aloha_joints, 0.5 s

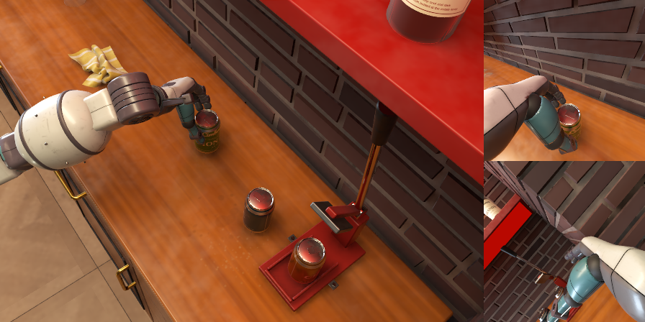R joints 44 31 9 143 34 -62 97, 655 -231 256, 62 78 -10, 79 -62 6, 119, tips 21 -14 152, 30 130 154, 6 130 155. L joints 89 41 -36 89 30 -86 81, 943 357 104, 33 -29 -90, -64 -76 1, 84, tips 21 -5 153, 30 -108 155, 6 -111 155. Torso joints 360. Camera 554 -223 954, 38 42 -82, 79 -61 6
[1.560, 0.713, -0.621, 1.550, 0.530, -1.502, 1.408, 0.71, 0.021, -0.005, 0.153, 0.030, -0.108, 0.155, 0.006, -0.111, 0.155, 0.769, 0.538, 0.164, 2.490, 0.586, -1.090, 1.693, 1.00, 0.021, -0.014, 0.152, 0.030, 0.130, 0.154, 0.006, 0.130, 0.155, 0.360]

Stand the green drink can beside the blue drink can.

[1.549, 0.701, -0.633, 1.533, 0.513, -1.476, 1.419, 0.57, 0.022, -0.013, 0.153, 0.030, -0.099, 0.155, 0.006, -0.101, 0.154, 0.770, 0.539, 0.164, 2.490, 0.587, -1.090, 1.693, 1.00, 0.021, -0.014, 0.152, 0.030, 0.130, 0.154, 0.006, 0.130, 0.155, 0.360]
